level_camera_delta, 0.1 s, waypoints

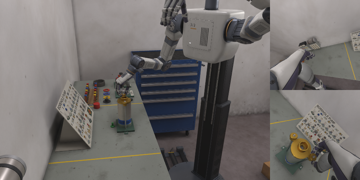R -81 587 1335, 0 100 -1, -93 -1 -38, 16, tips 10 30 123, 25 64 125, 5 60 125, -10 43 56, -22 42 51. L 146 92 872, 0 100 0, 79 0 61, 96, tips 15 12 123, 21 -106 124, 4 -106 125, -13 -107 122, -28 -104 102. Base. Camera 1589, 0 39 92, 100 1 0

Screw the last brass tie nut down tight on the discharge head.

R501499498500501500522t503488500i500511500m500514500r500498503l501498502 L501500499500500500500 B500500500
